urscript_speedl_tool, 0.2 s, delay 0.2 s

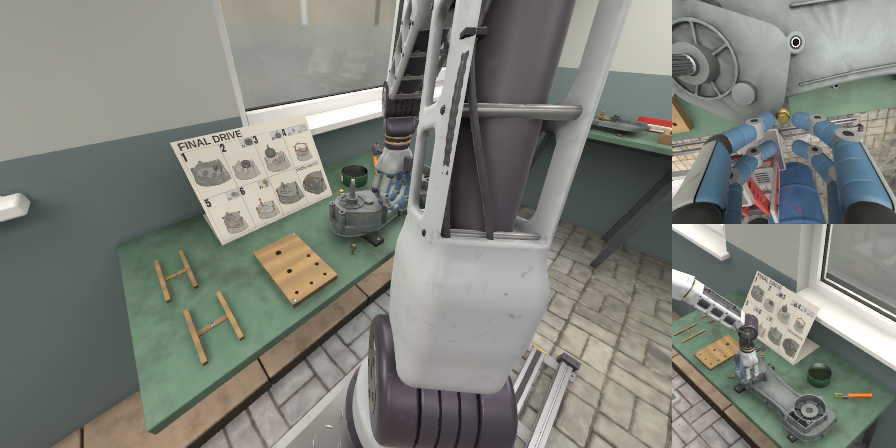R 154 362 531, 5 100 -8, 85 0 52, 18, tips 18 -17 147, 18 17 146, -18 17 146, -18 -16 146. Base. Head -39 40. Camera 490, 0 64 77, 100 0 0

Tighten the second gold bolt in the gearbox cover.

speedl(in_tool([0.008, 0.034, 0.001, -0.21, 0.01, -2.12]), a=5)
rq_move(220)
set_thumb([0.000, 0.000, 0.000])
set_index([0.000, 0.000, 0.000])
set_middle([0.000, 0.000, 0.000])
set_ring([0.000, 0.000, 0.000])
set_base([0.000, 0.000, 0.00])
set_head([0.00, 0.00])
